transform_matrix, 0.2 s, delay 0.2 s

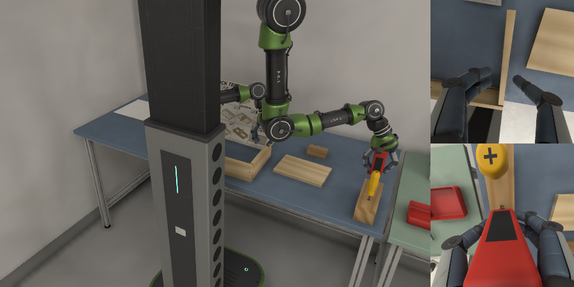R 313 -578 164, 1 -1 -100, -1 100 -1, 35, tips 0 -26 144, 12 26 146, -12 26 146. L 333 -101 135, -1 10 -99, 3 -99 -10, 36, tips 0 27 145, 12 -26 146, -12 -26 146. Base. Camera -930 -599 905, 74 44 -50, 51 -86 -1
right matrix: -1.000 -0.007 0.006 0.313 -0.008 1.000 -0.011 -0.578 -0.006 -0.011 -1.000 0.164; gripper: 0.035; thumb: 0.000 -0.026 0.144; index: 0.012 0.026 0.146; middle: -0.012 0.026 0.146
left matrix: 1.000 0.025 -0.011 0.333 0.026 -0.994 0.104 -0.101 -0.009 -0.104 -0.995 0.135; gripper: 0.036; thumb: 0.000 0.027 0.145; index: 0.012 -0.026 0.146; middle: -0.012 -0.026 0.146
base: 0.000 0.000 0.000

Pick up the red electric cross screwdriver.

right matrix: -1.000 -0.008 0.005 0.313 -0.008 1.000 -0.009 -0.578 -0.005 -0.009 -1.000 0.229; gripper: 0.020; thumb: 0.000 0.013 0.122; index: 0.012 -0.008 0.131; middle: -0.012 -0.007 0.133
left matrix: 1.000 0.025 -0.011 0.333 0.026 -0.994 0.104 -0.100 -0.009 -0.104 -0.995 0.135; thumb: 0.000 0.028 0.145
